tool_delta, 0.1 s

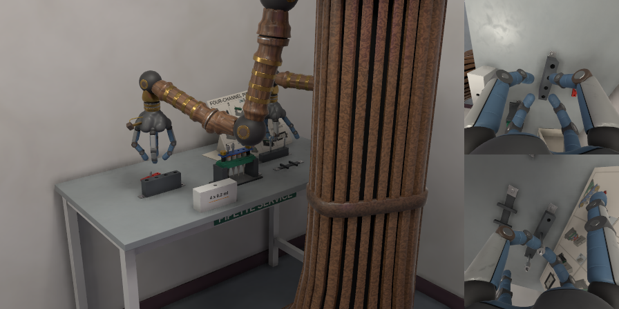R 162 818 2354, 0 100 0, -31 0 95, 11, tips 0 -15 162, 125 0 174, 0 15 162, -128 0 172. L -295 742 1971, 0 100 0, -100 0 -8, 50, tips 0 35 179, 35 0 179, 0 -35 179, -35 0 178. Base. Camera 909, 0 35 94, 100 1 0

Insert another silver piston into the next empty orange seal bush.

R503498457500500499489t500506496i505500496m500490493r505500502 L500500500500500500501t500500500i500500500m500499500r500501500 B500500500
